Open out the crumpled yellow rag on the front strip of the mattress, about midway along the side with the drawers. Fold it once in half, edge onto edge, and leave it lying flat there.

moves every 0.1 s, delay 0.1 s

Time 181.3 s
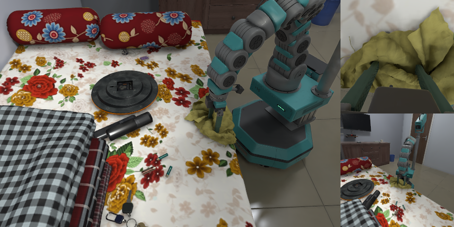C544 R541692429500600500483500598069e585585450

hold
hold
hold
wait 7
R502503503
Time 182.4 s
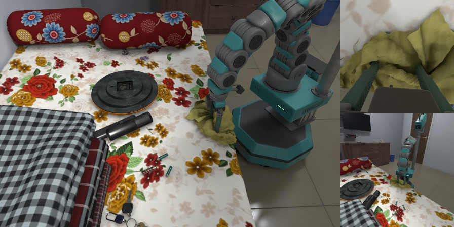C544 R542692429500600500485500599070e585585450

R506502506
R511502510
R514502513
R514502512500499500500
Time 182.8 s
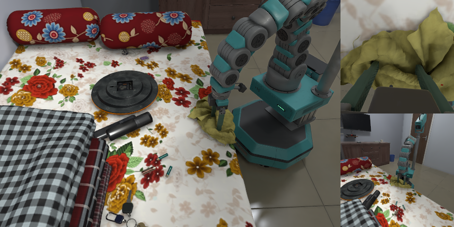C544 R545692432500600500485500599069e587584451

R510502505500495500500
R504502496500491499500
R500502488500486499500
R497503484500484500500
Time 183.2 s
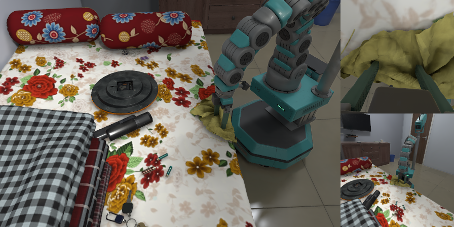C544 R548692432500600500476500597070e590582452

R496503483500484500500
R496503485500486500500
R497502489500490500500
R499502494500494500500
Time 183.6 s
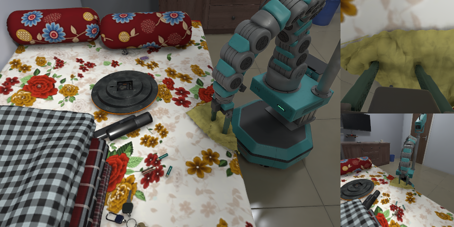C544 R546692425500600500455500589069e587583449

hold
R500502499
hold
hold
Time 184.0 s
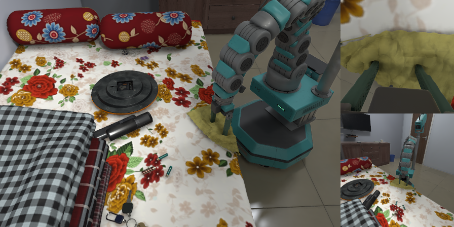C544 R546692424500600500452500588069e586584449

hold
hold
hold
hold
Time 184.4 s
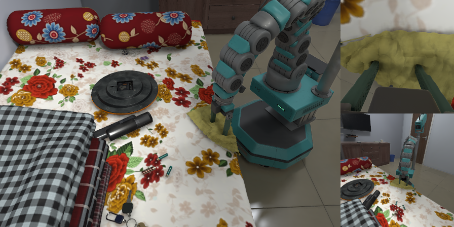C544 R546692424500600500452500588069e586584449

hold
hold
hold
hold
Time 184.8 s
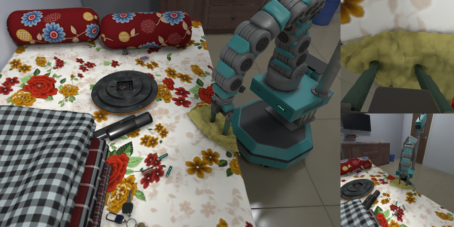C544 R546692424500600500452500588069e586584449

hold
hold
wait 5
R497503500500502500500
R494503500500505500500
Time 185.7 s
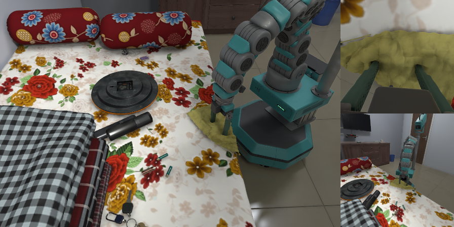C544 R546692424500600500452500588069e586584449

R489503499500508500500
R484503499500512501500
R479503499500515501500
R478503499500515500500
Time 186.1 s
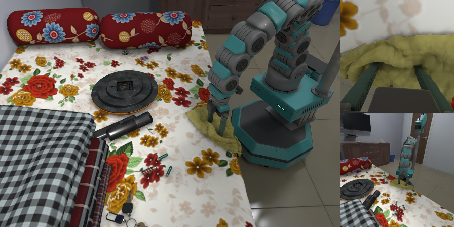C544 R541692423500600500463500593070e583585448

R478502500500513500500
R479502503500511501500
R477502505500509501500
R475502507500508501500
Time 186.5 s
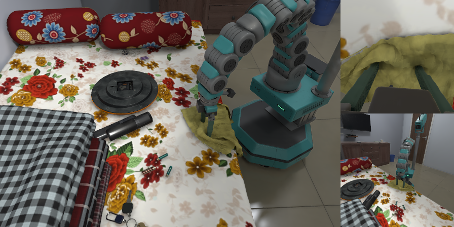C544 R532692423500600500482500598070e576588448

R474502509500507501500
R474502510500506500500
R474502510500506500500
R474502510500507501500
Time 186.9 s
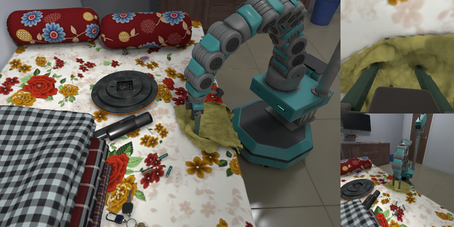C544 R521692426500600500493500600069e567590451

R474502510500507501500
R475502509500506500500
R480502508500505500500
R486502507500504501500
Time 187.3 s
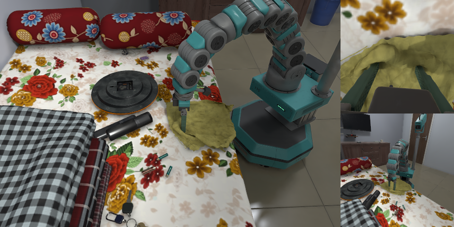C544 R510692430500600500502500600069e558593455

hold
R498502501
hold
hold
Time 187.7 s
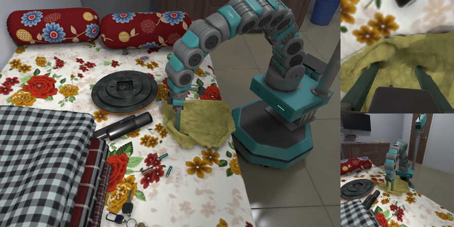C544 R506692432499600500506500600069e555594456

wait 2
R499502500
R496503495500499500500
R492503491500497499500
R491502489500496499500
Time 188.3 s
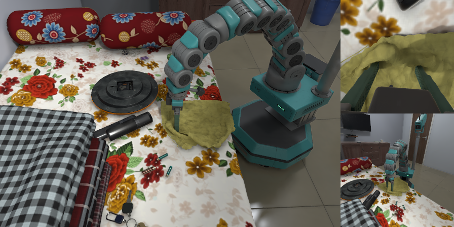C544 R505692430500600500505500600069e554594456

R491503490500497500500
R494503494
hold
hold
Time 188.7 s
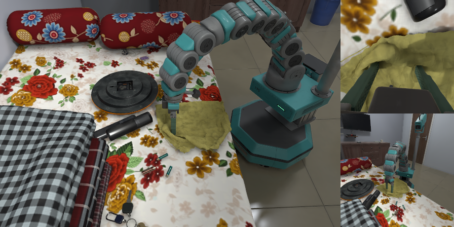C544 R502692427500600500501500600069e550597455

R500498501
R500495501
R502490500
R505479498
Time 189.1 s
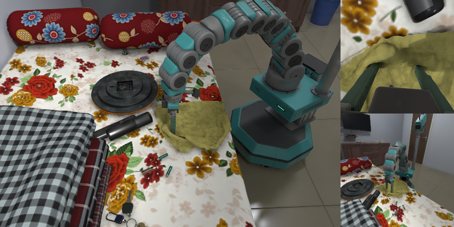C544 R502691427500600500501500600069e550597455

R509469494500501500504
R518468487500504500500
R528471480500507500506
R534475476500508500500
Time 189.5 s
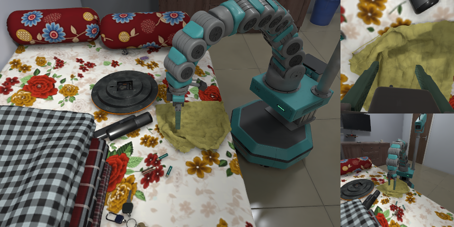C544 R508679422500600500505500600069e555591454

R536478475500508499508
R536479474499508499500
R535479475499508500510
R533480477500507500500
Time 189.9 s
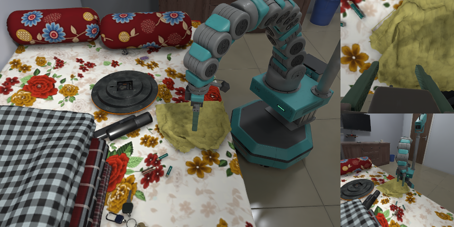C544 R523669411500600500518500598069e568584448

R528484480500506499509
R520488486500504499500
R512492492500503499500
R506496496
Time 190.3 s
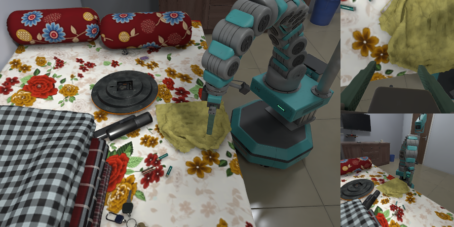C544 R534663403500600500525500597080e577581444

hold
R500499501
hold
hold
R500500501500502500500
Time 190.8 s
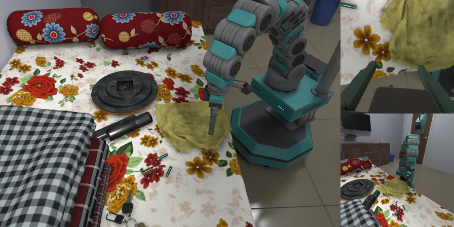C544 R535663402500600500526500596080e578581444

R500501501500505500495
R500504501500509500500
R500506500499513500490
R500507499499516501500
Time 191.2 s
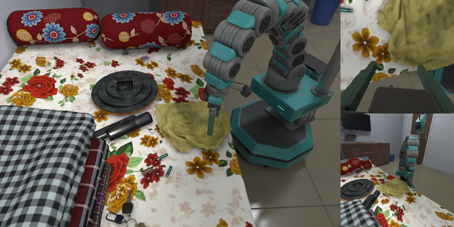C544 R535664402501600500536500593074e577581443

R500507499500518501494
R500507500500518500500
R499508500500518500495
R500508500500518500500
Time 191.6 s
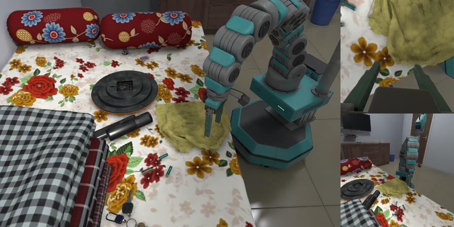C544 R535668401500600500559500580060e578582443

R500508500500518500495
R500508501500518500500
R500508500500518500496
R500508500499518500500
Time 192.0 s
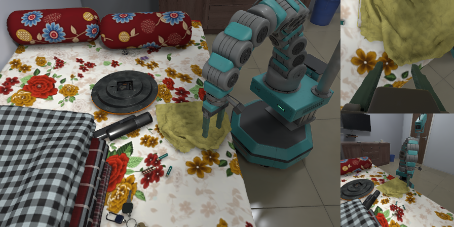C544 R535672401500600500579500561051e577584442

R500508500499518500494
R500507499500518501500
R500507499500517501495
R500508500500517500500
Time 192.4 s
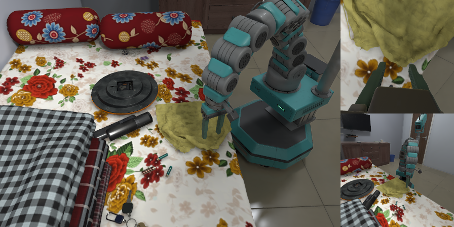C544 R534676401499600500593500537040e577586440

R500507500500518500496
R500507499500517500500
R500506499499515500500
R500504500499511500500
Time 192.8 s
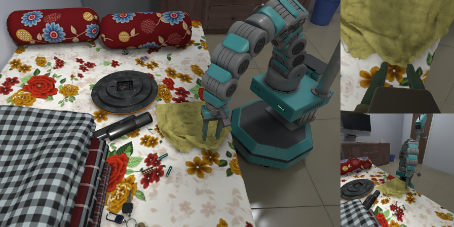C544 R534679400500600500599500512035e577588439

R500501500500507500500
hold
hold
hold
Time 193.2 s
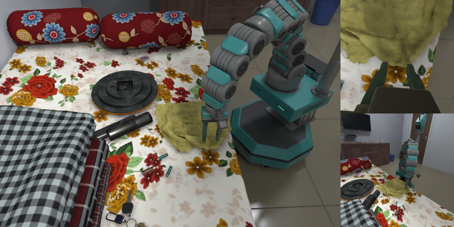C544 R534681400500600500600500503035e576589439

R500505501
R500512501
R500517500
R500520500499500501500
R501519501
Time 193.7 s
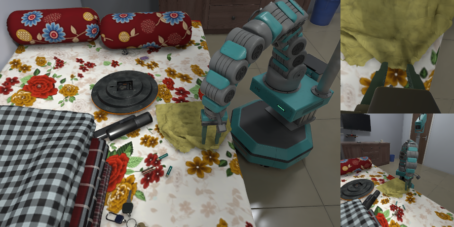C544 R534685400500600500600500503035e576591438

R501514501
R500506500500500500497
hold
hold
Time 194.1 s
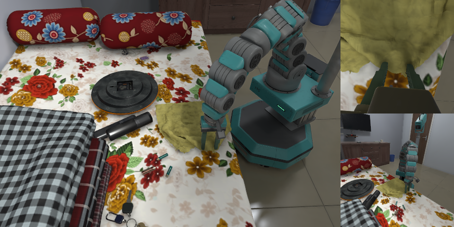C544 R534692400500600500600500503035e576594436

hold
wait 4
R500501500
R500501500500500500490
R500501501500500500490
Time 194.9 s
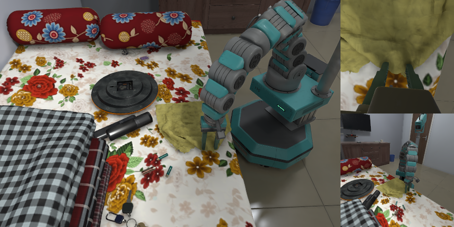C544 R534692400500600500600500503033e575594436

R500501501499500500490
hold
R500501501500500501503
hold
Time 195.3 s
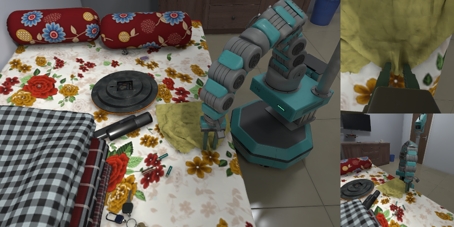C544 R534692399500600499600500503023e575594437

hold
R500500501
hold
R501501501
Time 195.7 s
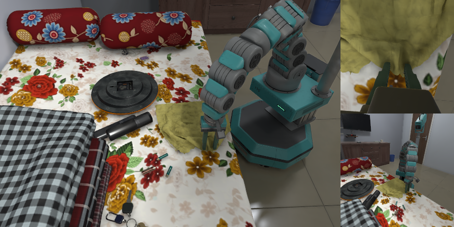C544 R534692399499600499600501503027e576594436

R501501501500500500490
R501500501500500500490
R501501501500500500490
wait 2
R500501501500500500504
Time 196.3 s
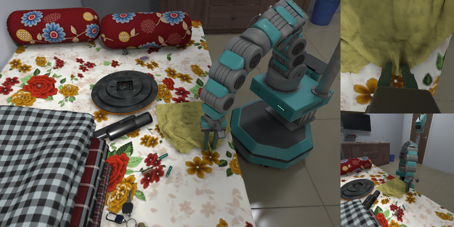C544 R534692399500600499600501503017e576594436

R500501501500500500494
R500501501500500500490
R500501501500500500490
R501501501500500500491
